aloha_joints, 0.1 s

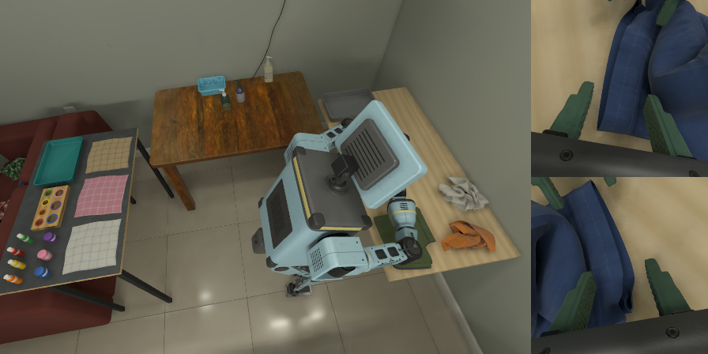R joints 92 0 -90 76 -121 51 25, 514 178 851, 26 52 -82, 84 -54 -7, 52. L joints 94 40 -82 56 -66 87 -98, 554 282 852, -27 -50 -82, -93 36 9, 53. Torso joints 440. Base. Camera -221 -523 2207, 5 55 -83, 99 -14 -4
[1.633, 0.692, -1.425, 0.975, -1.150, 1.524, -1.705, 0.48, 1.599, -0.003, -1.566, 1.329, -2.115, 0.896, 0.442, 0.47, 0.440, 0.000, 0.000, 0.000]

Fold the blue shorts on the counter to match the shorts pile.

[1.622, 0.680, -1.431, 0.946, -1.150, 1.536, -1.713, 0.48, 1.577, -0.009, -1.564, 1.310, -2.102, 0.877, 0.429, 0.47, 0.440, 0.000, 0.000, 0.000]
